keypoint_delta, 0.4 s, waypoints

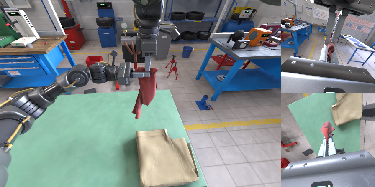R 28 241 396, 0 100 0, 1 0 -100, 5. L 28 268 395, 100 0 1, 1 0 -100, 7. Base. Head 0 45. Camera 1508, 0 71 71, 100 0 0

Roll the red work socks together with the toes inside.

R500500500500500513501500489 L500499501500501502501501493 B500500500
